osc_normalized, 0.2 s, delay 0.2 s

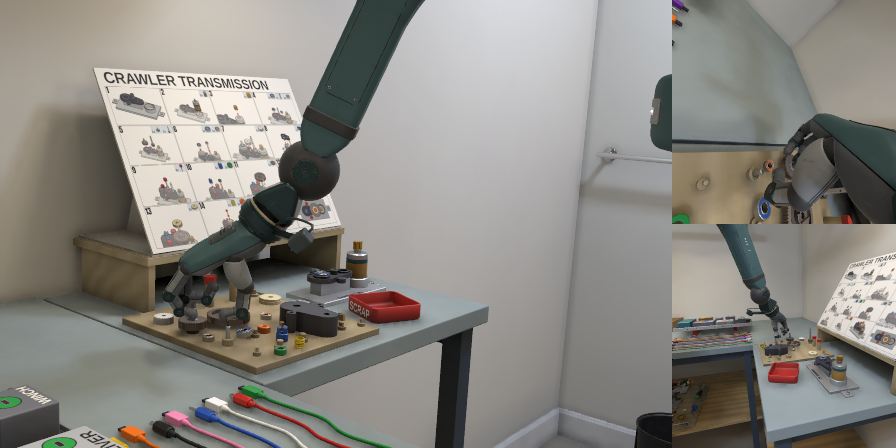R 655 196 34, 11 -12 -99, 87 49 4, 14, tips 18 26 107, 17 68 108, 6 44 74. Base. Camera 125 1036 336, 39 -91 -17, -92 -40 5

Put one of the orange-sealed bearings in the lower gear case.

[0.001, 0.001, -0.026, 0.000, 0.000, 0.000, 0.74, -0.006, 0.016, -0.008, 0.000, -0.009, -0.006, 0.000, 0.000, 0.000, 0.000, 0.000, 0.000]
